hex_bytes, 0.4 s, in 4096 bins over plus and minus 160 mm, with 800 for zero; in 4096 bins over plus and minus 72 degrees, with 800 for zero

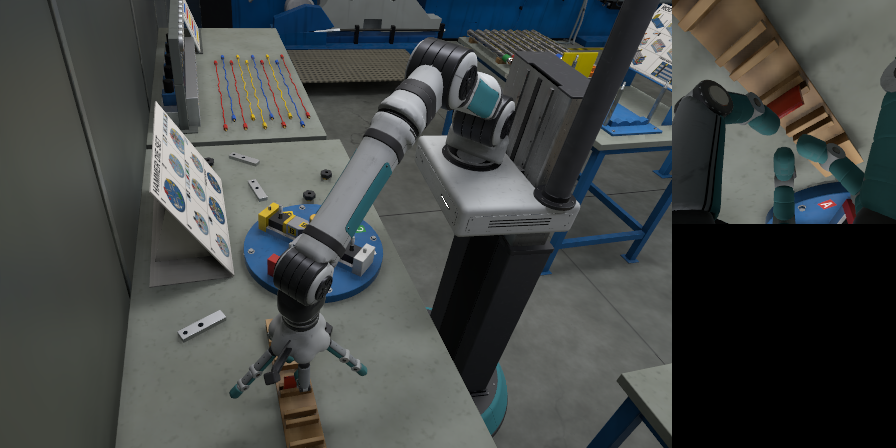R -12 751 521, -1 100 7, -24 -7 97, 22, tips 0 -19 132, 113 -36 129, 11 15 133, -11 16 132, -112 -36 130. Base. Camera 835, 5 62 78, 100 -8 0

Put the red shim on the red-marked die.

8107EA95D800800800DBD800800800800800800800800800800800800800800800800800800
